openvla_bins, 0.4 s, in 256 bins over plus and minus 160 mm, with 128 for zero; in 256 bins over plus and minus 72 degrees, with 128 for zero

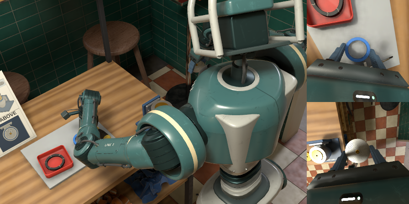R 178 -149 1570, -15 57 81, 70 -52 49, 68. L -282 140 1529, -27 73 63, -15 -67 72, 72. Base. Camera 1172, -5 -72 -69

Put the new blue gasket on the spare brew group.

128 128 128 128 128 128 135 134 95 99 128 128 128 144 128 128 128
